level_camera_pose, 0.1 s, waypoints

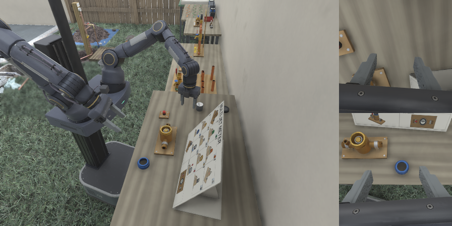R -211 557 588, 62 79 -3, -4 0 -100, 74. L 97 697 875, 0 100 0, 89 0 -45, 59. Base. Camera 1673, -1 66 76, 100 1 0
R447639397562579497496500400074 L524674469500600500589500455059 B500500500

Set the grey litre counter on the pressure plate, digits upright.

L529677475500600500600500495059
